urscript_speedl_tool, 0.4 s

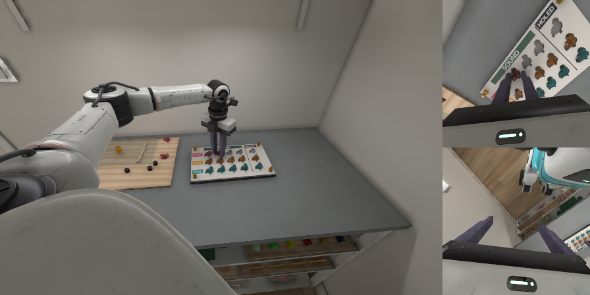R 321 104 -81, 0 100 0, -73 0 68, 128. L -11 455 531, 0 100 0, 81 0 -58, 29. Base. Head 43 39. Camera 487, 0 63 78, 100 0 0

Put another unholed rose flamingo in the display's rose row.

speedl(in_tool([0.000, 0.000, 0.000, 0.00, 0.00, 0.00]), a=5) # right
rq_move(0) # right
speedl(in_tool([-0.006, -0.011, -0.052, 0.00, -0.02, -0.02]), a=5) # left
rq_move(196) # left
set_base([0.000, 0.000, 0.000])
set_head([0.00, 0.00])
